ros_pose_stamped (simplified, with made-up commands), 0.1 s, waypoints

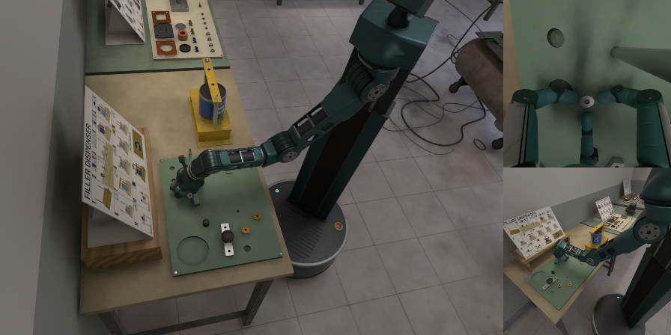R 489 -370 772, -1 0 -100, -45 89 0, 32, tips 0 -24 136, 21 12 136, -21 12 136. Base. Camera 1084 73 1974, -56 -22 -80, -51 85 13
pose: {position: {x: 0.4890, y: -0.3697, z: 0.7722}, orientation: {x: 0.229, y: -0.973, z: 0.000, w: 0.003}}
gripper: {position: 0.0325}
thumb: {thumb_x: 0.0000, thumb_y: -0.0243, thumb_z: 0.1363}
index: {index_x: 0.0213, index_y: 0.0123, index_z: 0.1364}
middle: {middle_x: -0.0214, middle_y: 0.0123, middle_z: 0.1364}
base: {forward: 0.0000, left: 0.0000, turn_left: 0.000}

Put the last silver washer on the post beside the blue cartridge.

pose: {position: {x: 0.4881, y: -0.3708, z: 0.7697}, orientation: {x: 0.229, y: -0.973, z: -0.002, w: 0.000}}
gripper: {position: 0.0326}
thumb: {thumb_x: 0.0000, thumb_y: -0.0241, thumb_z: 0.1369}
index: {index_x: 0.0206, index_y: 0.0119, index_z: 0.1368}
middle: {middle_x: -0.0207, middle_y: 0.0120, middle_z: 0.1368}
base: {forward: 0.0003, left: 0.0000, turn_left: 0.000}
